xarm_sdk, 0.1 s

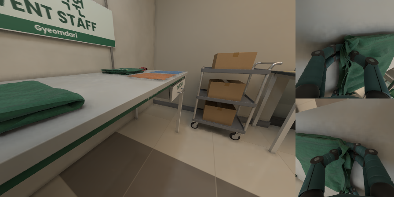R 322 227 820, 17 -36 -91, -39 83 -40, 3, tips 0 -11 142, 12 10 145, -12 10 144. L 496 308 820, 18 -37 -91, 38 -83 41, 3, tips 0 10 143, 12 -10 144, -12 -11 145. Base. Head -34 20. Camera 166 -53 895, 78 -53 -34, -56 -83 0
right.set_servo_cartesian([322.0, 226.7, 820.1, -156.2, 0.1, -154.8])
right.set_gripper_position(24)
right.move_thumb(0.0, -11.0, 142.4)
right.move_index(11.5, 9.5, 144.6)
right.move_middle(-11.5, 9.7, 144.3)
left.set_servo_cartesian([496.2, 307.8, 820.1, 155.9, -0.7, 25.2])
left.set_gripper_position(20)
left.move_thumb(0.0, 9.7, 142.6)
left.move_index(11.5, -9.9, 144.3)
left.move_middle(-11.5, -10.7, 144.6)
base.move(0.0, 0.0, 0.0)
head.move(-34.3, 20.0)

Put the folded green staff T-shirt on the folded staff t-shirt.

right.set_servo_cartesian([322.2, 225.3, 820.1, -156.2, 0.0, -154.8])
right.set_gripper_position(0)
right.move_thumb(0.0, 8.1, 133.3)
right.move_index(11.5, -5.2, 138.2)
right.move_middle(-11.5, -5.3, 138.3)
left.set_servo_cartesian([497.3, 305.9, 820.1, 155.9, -0.6, 25.1])
left.set_gripper_position(0)
left.move_thumb(0.0, -8.4, 133.1)
left.move_index(11.5, 5.0, 137.3)
left.move_middle(-11.5, 5.2, 137.6)
head.move(-34.2, 20.1)
